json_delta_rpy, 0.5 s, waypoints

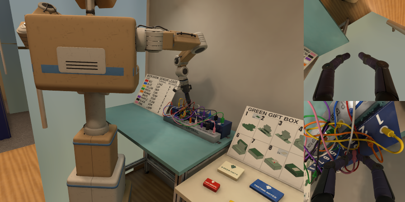R 352 -536 974, 0 -29 -96, 100 2 0, 6, tips 0 -12 146, 0 11 146. L 342 199 1130, 33 10 -94, -27 96 1, 20, tips 0 18 146, 0 -18 147. Base. Camera -833 -297 1352, 96 2 -29, 3 -100 3

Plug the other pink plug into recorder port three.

{"right": {"position": {"x": 5.9, "y": 2.2, "z": -6.0}, "rotation": {"roll": -1.8, "pitch": -0.9, "yaw": 0.0}, "grip": 0.00, "thumb": {"thumb_x": 0.0, "thumb_y": 30.5, "thumb_z": -18.5}, "index": {"index_x": 0.0, "index_y": -42.0, "index_z": -30.0}}, "left": {"position": {"x": -0.7, "y": 0.3, "z": -0.9}, "rotation": {"roll": 0.1, "pitch": -0.2, "yaw": 0.0}, "grip": 0.17, "thumb": {"thumb_x": 0.0, "thumb_y": 0.8, "thumb_z": 0.1}, "index": {"index_x": 0.0, "index_y": -0.4, "index_z": -0.7}}, "base": {"forward": 0.0, "left": 0.1, "turn_left": 0.0}}
